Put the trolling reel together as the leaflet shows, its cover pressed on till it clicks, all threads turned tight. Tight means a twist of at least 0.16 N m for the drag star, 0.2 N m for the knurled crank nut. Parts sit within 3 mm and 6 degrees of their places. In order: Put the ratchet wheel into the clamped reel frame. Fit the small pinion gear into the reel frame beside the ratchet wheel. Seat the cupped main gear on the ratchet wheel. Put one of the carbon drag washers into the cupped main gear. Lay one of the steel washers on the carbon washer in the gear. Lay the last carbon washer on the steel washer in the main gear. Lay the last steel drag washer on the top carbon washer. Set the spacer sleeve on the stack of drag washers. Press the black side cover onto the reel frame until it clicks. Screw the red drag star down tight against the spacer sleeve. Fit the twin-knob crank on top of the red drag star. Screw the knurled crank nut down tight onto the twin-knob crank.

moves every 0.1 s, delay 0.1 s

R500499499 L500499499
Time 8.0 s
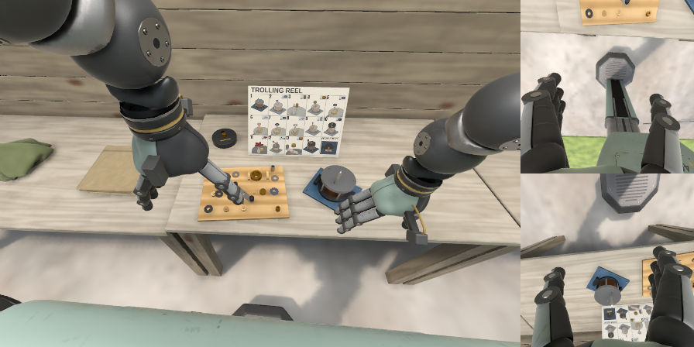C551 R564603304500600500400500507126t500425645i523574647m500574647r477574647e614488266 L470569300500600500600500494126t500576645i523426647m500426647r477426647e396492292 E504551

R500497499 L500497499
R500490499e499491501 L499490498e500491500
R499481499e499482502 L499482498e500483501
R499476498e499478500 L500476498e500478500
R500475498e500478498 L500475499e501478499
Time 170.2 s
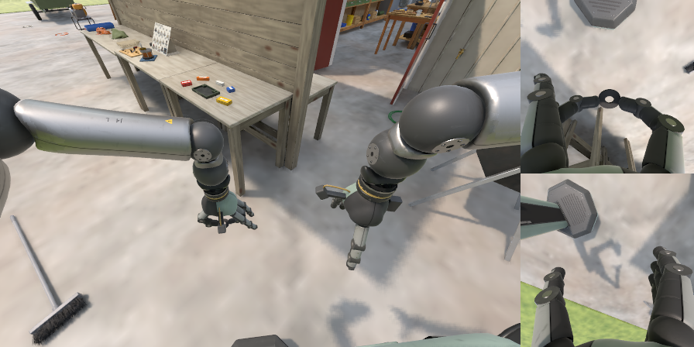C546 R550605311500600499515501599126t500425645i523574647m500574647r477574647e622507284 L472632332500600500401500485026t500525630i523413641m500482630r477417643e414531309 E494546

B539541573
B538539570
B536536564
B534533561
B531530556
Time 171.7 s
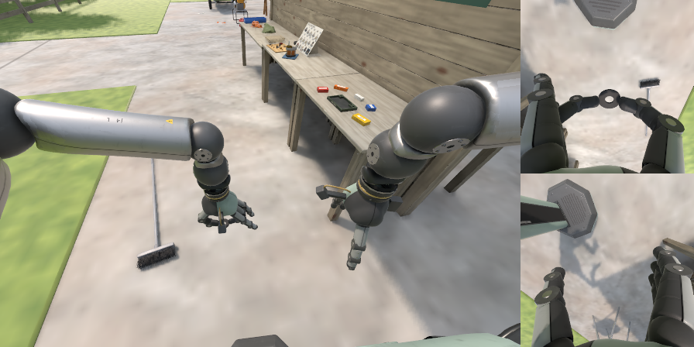C546 R551604311500600499515501599126t500425645i523574647m500574647r477574647e618507290 L472632332500600500401500485026t500525630i523413641m500482630r477417643e409532309 E494546

hold
hold
hold
hold
hold
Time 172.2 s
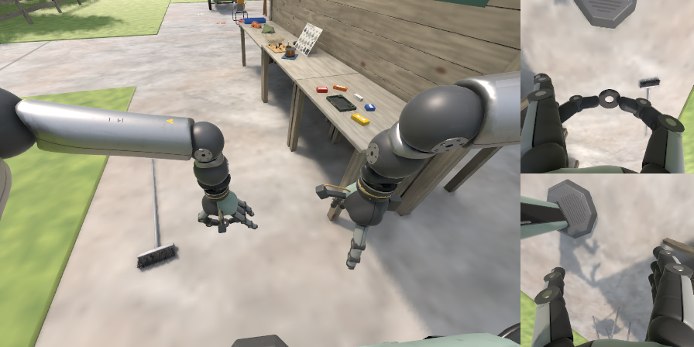C546 R550605312500600499515501599126t500425645i523574647m500574647r477574647e617507291 L472632333500600500401500485026t500525630i523413641m500482630r477417643e409532309 E494546

hold
hold
hold
B502500500
B505500500
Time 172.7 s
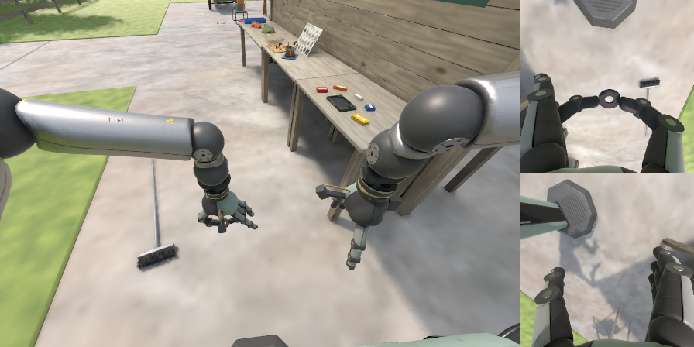C546 R550605312500600499515501599126t500425645i523574647m500574647r477574647e617507291 L472632332500600500401500485026t500525630i523413641m500482630r477417643e409532310 E494546

B508500500
B510501500
B512501501
B514501501
B516501501
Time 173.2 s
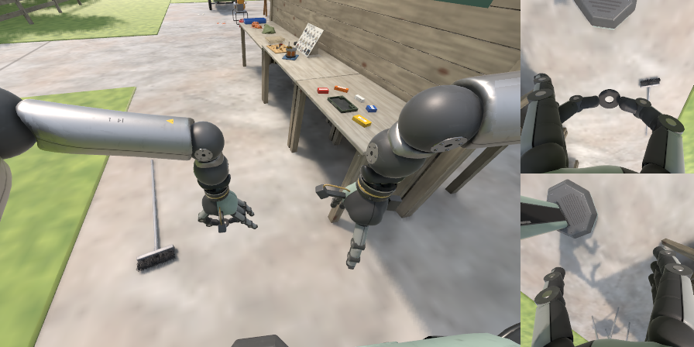C546 R550605312500600499515501599126t500425645i523574647m500574647r477574647e617507290 L472632333500600500401500485026t500525630i523413641m500482630r477417643e409532309 E494546

B518501500
B521501500
B523501500
B525501501
B527501501
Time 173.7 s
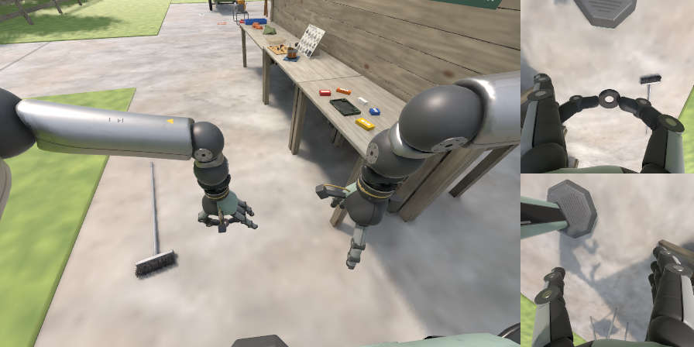C546 R550605312500600499515501599126t500425645i523574647m500574647r477574647e617507290 L472632333500600500401500485026t500525630i523413641m500482630r477417643e409532309 E494546

B529502501
B531502501
B532502501
B534502501
B536502501
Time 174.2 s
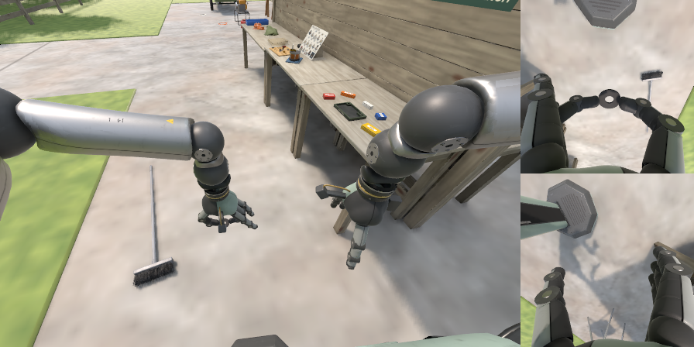C546 R550605312500600499515501599126t500425645i523574647m500574647r477574647e617507289 L472632333500600500401500485026t500525630i523413641m500482630r477417643e409532308 E494546

Lm500505498 B539502501
B541502501
B542502501
B543503501
B545503501
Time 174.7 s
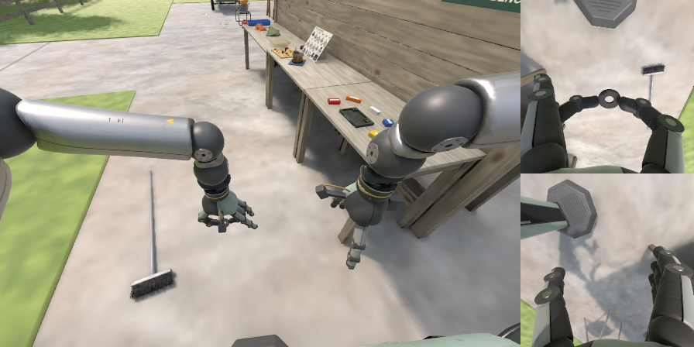C546 R550605312500600499515501599126t500425645i523574647m500574647r477574647e617507288 L472632333500600500401500485026t500525629i523413641m500482630r477417643e409532307 E494546

B546503501
B548502501
B549503501
B551503502
B552503502
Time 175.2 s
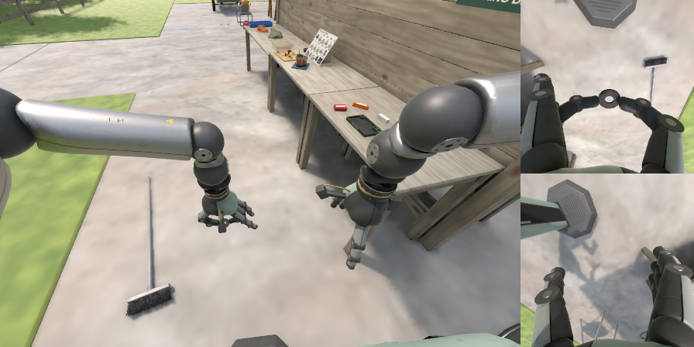C546 R550605312500600499515501599126t500425645i523574647m500574647r477574647e617507288 L472632333500600500401500485026t500525629i523413641m500482630r477417643e409532307 E494546

B552503502
B554503501
B555503501
B556503501
B556503502
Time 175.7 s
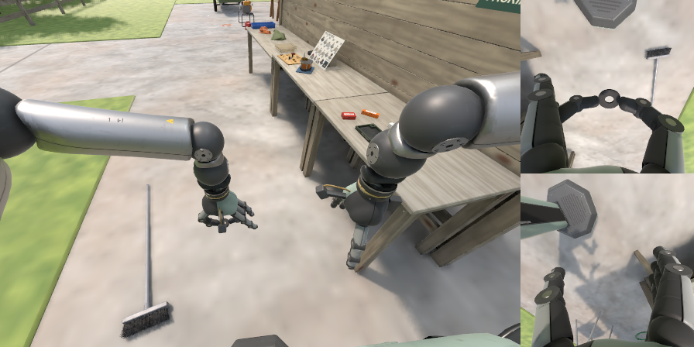C546 R550605312500600499515501599126t500425645i523574647m500574647r477574647e617507288 L472632333500600500401500485026t500525629i523413641m500482630r477417643e409532307 E494546

B557503502
B559503502
B559503501
B558503501
B559504502
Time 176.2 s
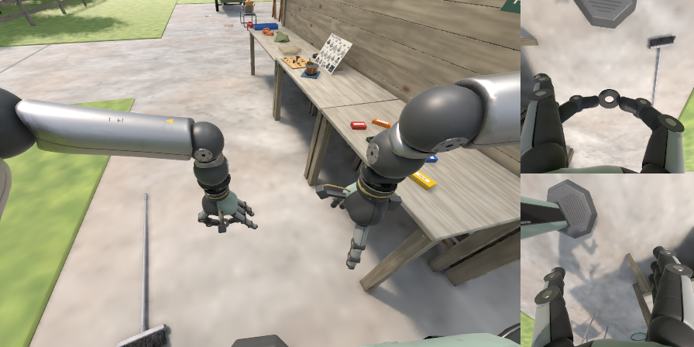C546 R550605312500600499515501599126t500425645i523574647m500574647r477574647e618507287 L472632332500600500401500485026t500525629i523413641m500482630r477417643e409532306 E494546

B560504502
B560504502
B561503501
B559503501
B559503502
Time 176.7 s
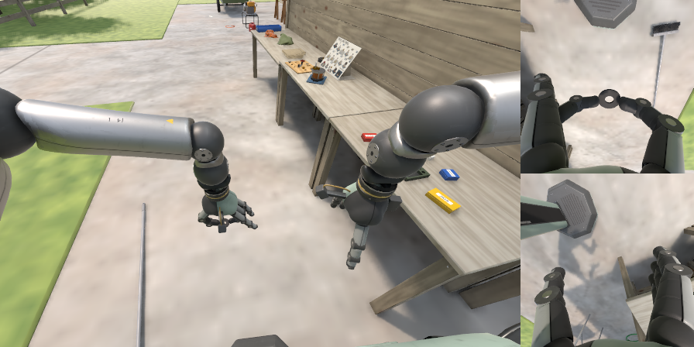C546 R550605312500600499515501599126t500425645i523574647m500574647r477574647e618507287 L472632333500600500401500485026t500525629i523413641m500482630r477417643e409532306 E494546

B560504502
B559503501
B559503501
B558503502
B558504502
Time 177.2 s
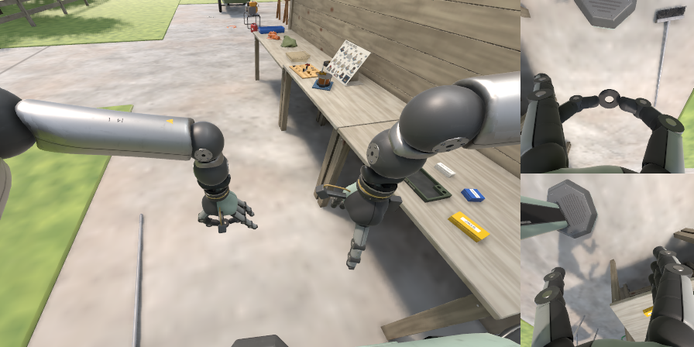C546 R550605311500600499515501599126t500425645i523574647m500574647r477574647e618507287 L472632332500600500401500485026t500525629i523413641m500482630r477417643e409532306 E494546

B559504502
B558503502
B556503501
B555503501
B554503501
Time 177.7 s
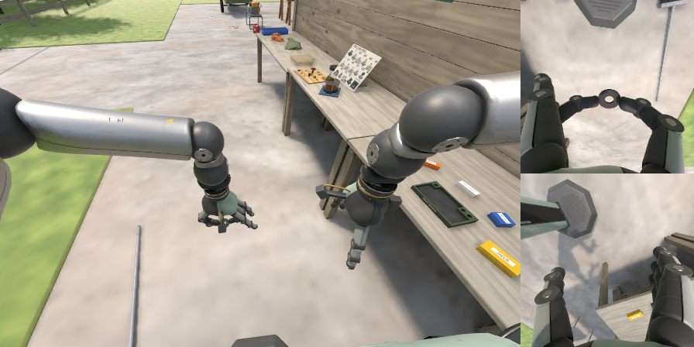C546 R550605311500600499515501599126t500425645i523574647m500574647r477574647e618507287 L472632332500600500401500485026t500525629i523413641m500482630r477417643e409532306 E494546

B553503502
B553503502
B551503501
B550503501
B549503501
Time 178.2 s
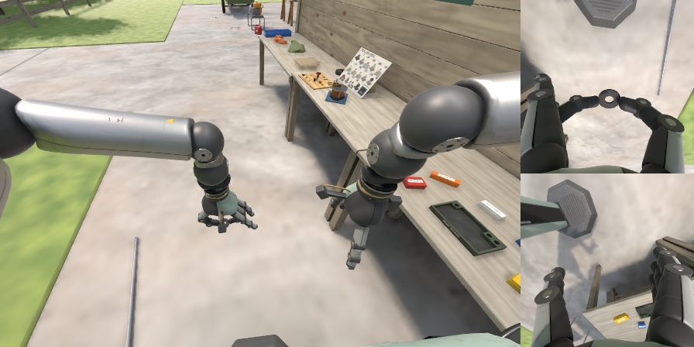C546 R550605311500600499515501599126t500425645i523574647m500574647r477574647e618507288 L472632332500600500401500485026t500525629i523413641m500482630r477417643e409532307 E494546

B548502502
B547502501
B544503501
B543503501
B542502502
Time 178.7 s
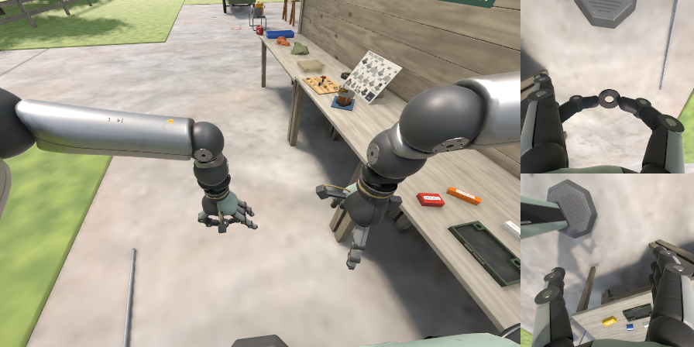C546 R550605311500600499515501599126t500425645i523574647m500574647r477574647e617507288 L472632332500600500401500485026t500525629i523413641m500482630r477417643e409532307 E494546

B541502501
B538502501
B537502501
B534502501
B533502501
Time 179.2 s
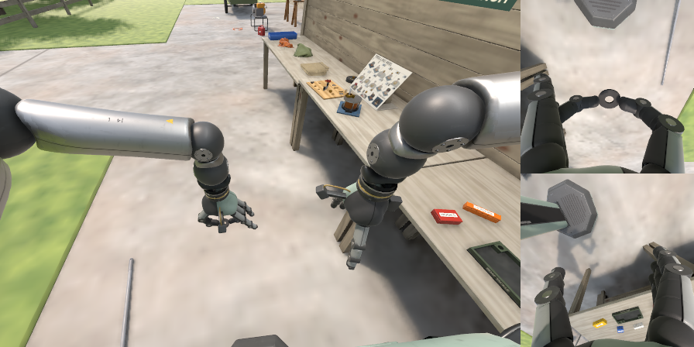C546 R550605311500600499515501599126t500425645i523574647m500574647r477574647e617507288 L472632332500600500401500485026t500525629i523413641m500482630r477417643e409532307 E494546

B530502501
B529502501
B527501500
B524501500
B522501501
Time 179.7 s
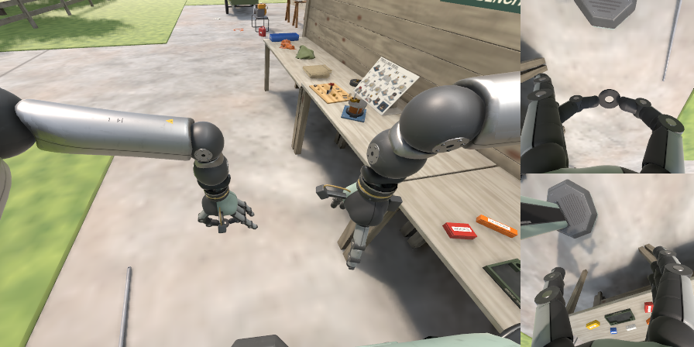C546 R550605311500600499515501599126t500425645i523574647m500574647r477574647e617507289 L472632332500600500401500485026t500525629i523413641m500482630r477417643e409532308 E494546

B520501501
B518501500
B516501500
B514501501
B511501501
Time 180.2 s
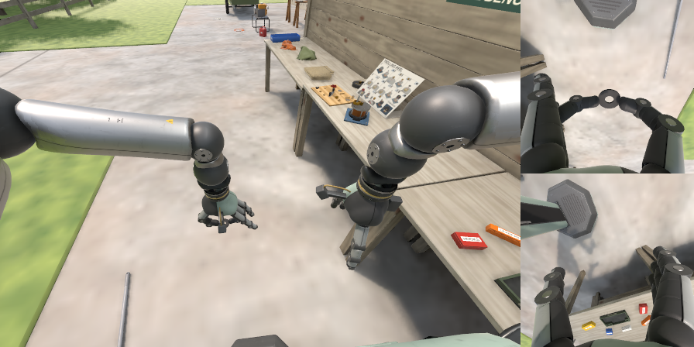C546 R550605311500600499515501599126t500425645i523574647m500574647r477574647e617507290 L472632332500600500401500485026t500525629i523413641m500482630r477417643e409532309 E494546

B509501500
B507500500
B505500500
hold
B501501499
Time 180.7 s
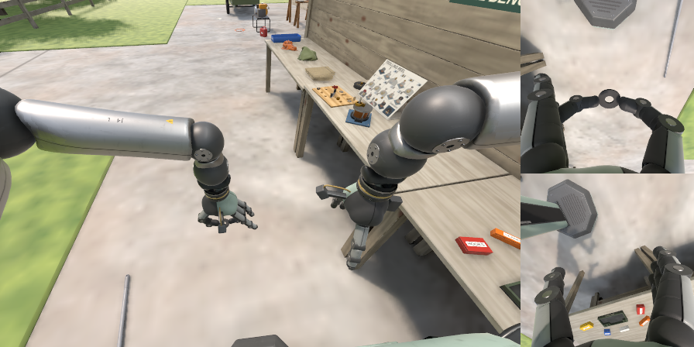C546 R550605311500600499515501599126t500425645i523574647m500574647r477574647e617507290 L472632332500600500401500485026t500525629i523413641m500482630r477417643e409532309 E494546

B503502498
B507503496
B512504494
B516506491
B519508489
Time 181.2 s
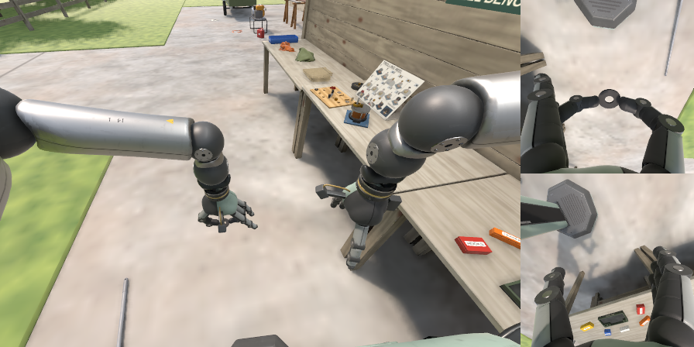C546 R550605312500600499515501599126t500425645i523574647m500574647r477574647e617507291 L472632333500600500401500485026t500525629i523413641m500482630r477417643e409532309 E494546

B522509487
B525510486
B529512484
B532513482
B535514479
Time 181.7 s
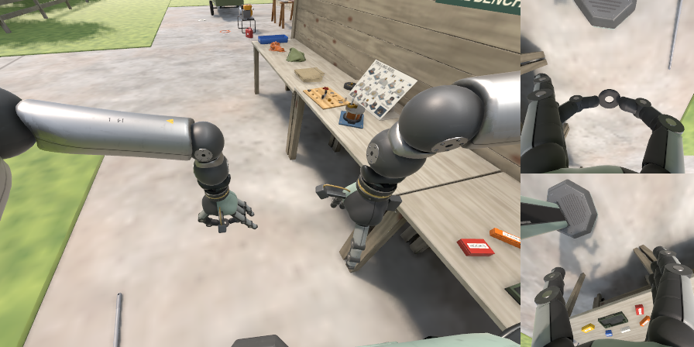C546 R550605312500600499515501599126t500425645i523574647m500574647r477574647e617507291 L472632333500600500401500485026t500525629i523413641m500482630r477417643e409532308 E494546

B537515478
B541517476
B544517475
B547518474
B549519472
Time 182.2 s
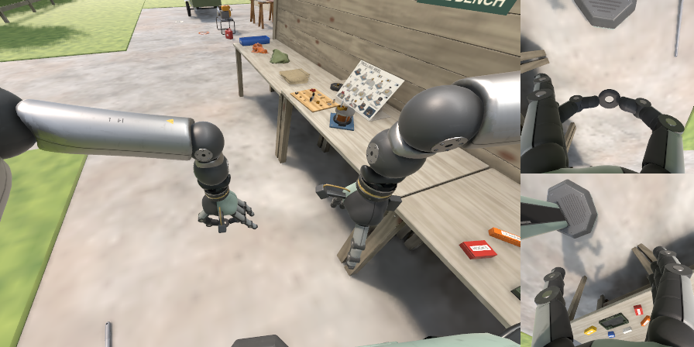C546 R550605312500600499515501599126t500425645i523574647m500574647r477574647e618507290 L472632333500600500401500485026t500525629i523413641m500482630r477417643e409532307 E494546

B550520471
B552521470
B554521470
B555521469
B557522467
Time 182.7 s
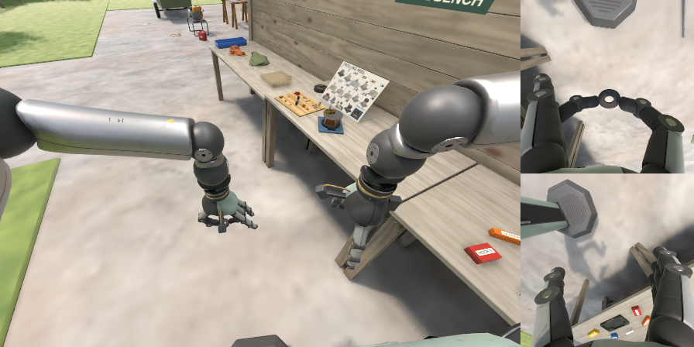C546 R550605312500600499515501599126t500425645i523574647m500574647r477574647e618507289 L472632333500600500401500485026t500525629i523413641m500482630r477417643e410532306 E494546

B557522467
B559523466
B559523466
B560523466
B560523466
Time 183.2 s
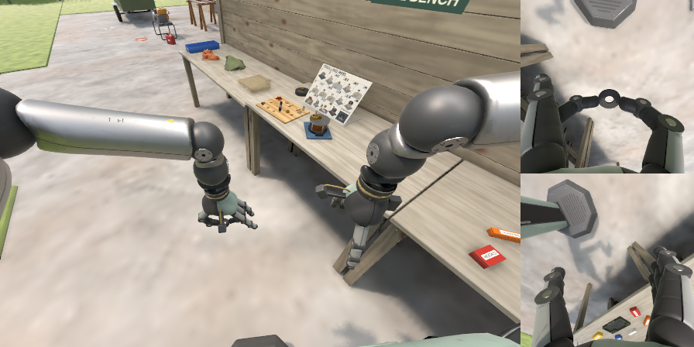C546 R550605312500600499515501599126t500425645i523574647m500574647r477574647e618507289 L472632333500600500401500485026t500525629i523413641m500482630r477417643e409532305 E494546

B558522467
B559523466
B558522467
B555522468
B555521469
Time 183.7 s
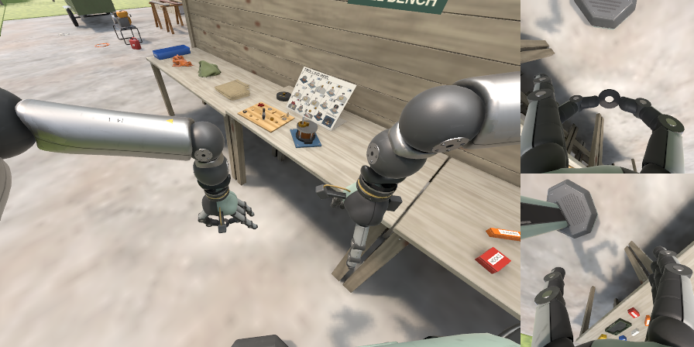C546 R550605311500600499515501599126t500425645i523574647m500574647r477574647e618507289 L472632332500600500401500485026t500525629i523413641m500482630r477417643e410532305 E494546

B554521469
B552520470
B551520470
B549519472
B547519474
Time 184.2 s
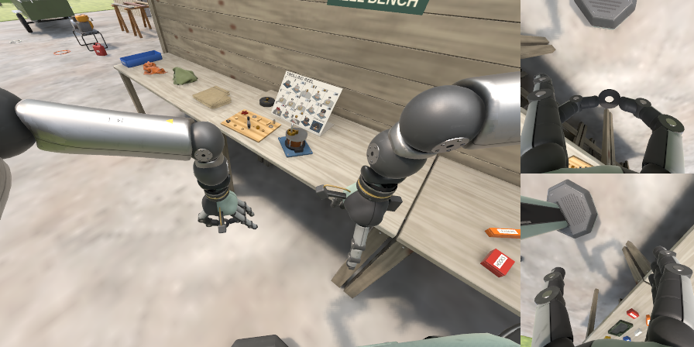C546 R550605311500600499515501599126t500425645i523574647m500574647r477574647e618507289 L472632332500600500401500485026t500525629i523413641m500482630r477417643e409532306 E494546

B544518475
B540516477
B538515478
B535514480
B532513481
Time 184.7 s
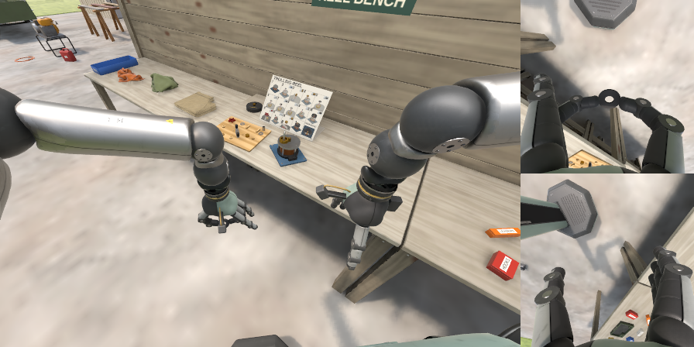C546 R551605311500600499515501599126t500425645i523574647m500574647r477574647e618507289 L472632332500600500401500485026t500525629i523413641m500482630r477417643e409532306 E494546

B528511484
B526511485
B523509487
B518507489
B515506492
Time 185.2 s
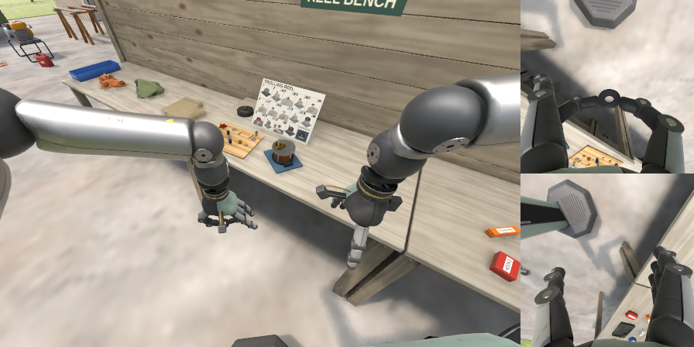C546 R551605311500600499515501599126t500425645i523574647m500574647r477574647e618507289 L472632332500600500401500485026t500525629i523413641m500482630r477417643e409531308 E494546

B511505494
B507503495
B503502497
B502503497
B504507493
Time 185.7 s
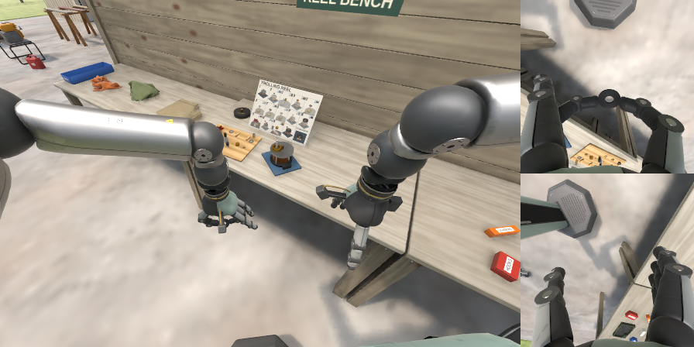C546 R550605311500600499515501599126t500425645i523574647m500574647r477574647e617507290 L472632332500600500401500485026t500525629i523413641m500482630r477417643e409532309 E494546

B508514484
B512522475
B515529468
B518536461
B522541454
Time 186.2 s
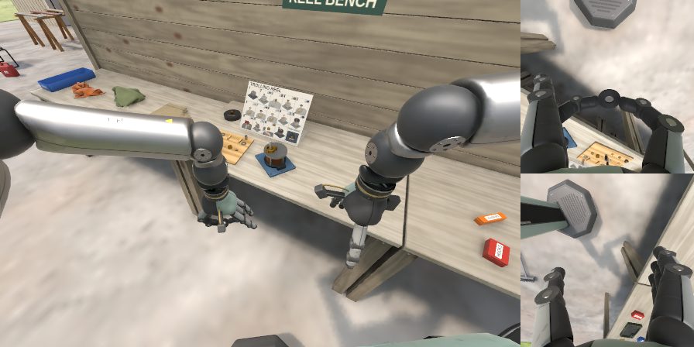C546 R550605312500600499515501599126t500425645i523574647m500574647r477574647e616507292 L471632333500600500401500485026t500525629i523413641m500482630r477417643e408532307 E494546

B525545448
B529551441
B530554438
B532557435
B534560431
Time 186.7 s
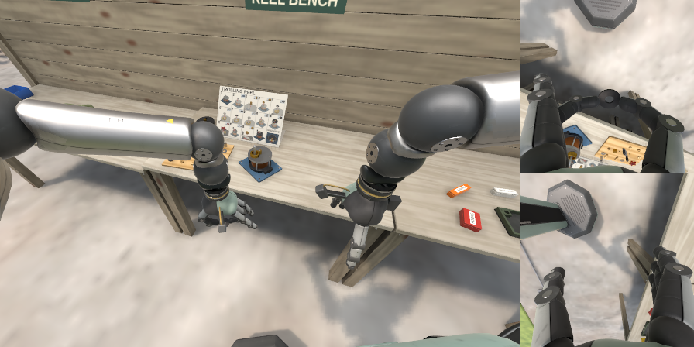C546 R550605312500600499515501599126t500425645i523574647m500574647r477574647e618507293 L472632333500600500401500485026t500525629i523413641m500482630r477417643e409532306 E494546

B536562429
B535560431
B535560430
B534560431
B532558433
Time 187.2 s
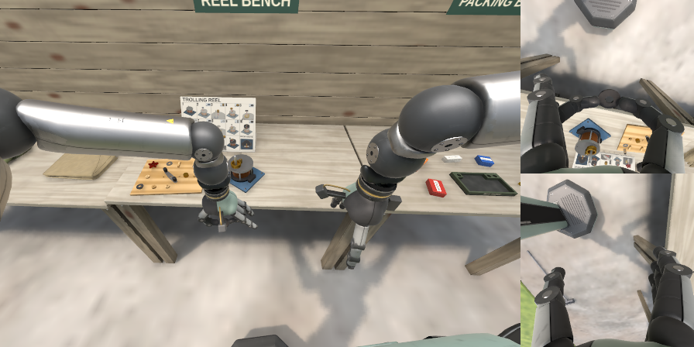C546 R551605312500600499515501599126t500425645i523574647m500574647r477574647e619507293 L472632333500600500401500485026t500525629i523413641m500482630r477417643e411532306 E494546

B531555437
B529552440
B526548446
B524544450
B521537457
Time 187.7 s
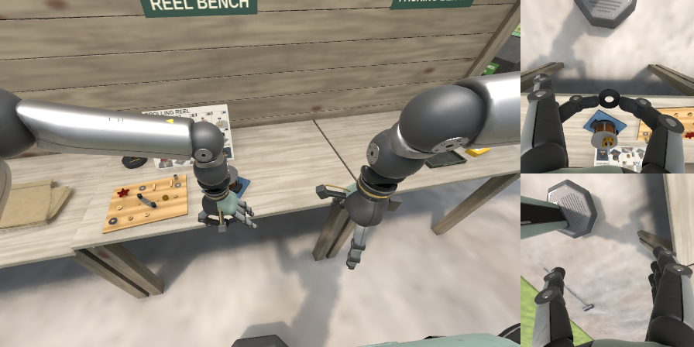C546 R551605312500600499515501599126t500425645i523574647m500574647r477574647e619507292 L472632333500600500401500485026t500525629i523413641m500482630r477417643e410532307 E494546

B517532463
B513525472
B509518480
B506511488
B502504495
